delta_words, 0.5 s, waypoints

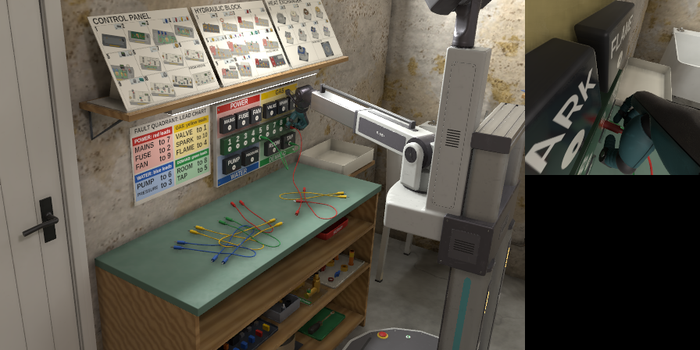R 145 806 2629, -55 83 2, 56 35 75, 6, tips 17 29 105, 18 67 105, 7 33 76, -8 29 70, -18 30 62. Base. Camera 1027, 1 37 93, 100 -2 0

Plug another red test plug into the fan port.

R right 7 up 8 near 1 open 12t500492500i499508500m499503510r499502506l501501504 B500500500
